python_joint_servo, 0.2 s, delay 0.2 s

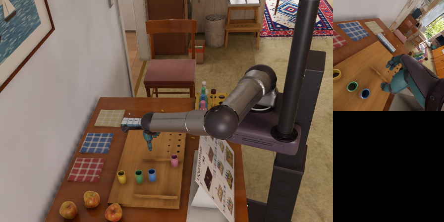R joints -81 82 -64 103 49 40 66, 482 149 190, 0 0 -100, 49 -87 0, 49, tips 15 14 124, 24 78 125, 6 79 125, -10 40 66, -22 39 60. Torso joints 840. Base. Camera -72 1106 1200, 34 -72 -61, -92 -38 -7
arm.servo_j([-1.408, 1.428, -1.123, 1.789, 0.856, 0.701, 1.154])
arm.gripper.move(0.049)
arm.move_thumb(0.015, 0.014, 0.124)
arm.move_index(0.024, 0.078, 0.125)
arm.move_middle(0.006, 0.079, 0.125)
arm.move_ring(-0.010, 0.040, 0.066)
arm.move_little(-0.022, 0.039, 0.060)
torso.move(0.840)
base.move(0.000, 0.000, 0.000)

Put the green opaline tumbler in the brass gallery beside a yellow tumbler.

arm.servo_j([-1.376, 1.593, -1.090, 1.488, 0.834, 0.795, 1.346])
arm.move_thumb(0.016, 0.014, 0.124)
arm.move_ring(-0.010, 0.041, 0.065)
arm.move_little(-0.021, 0.039, 0.060)
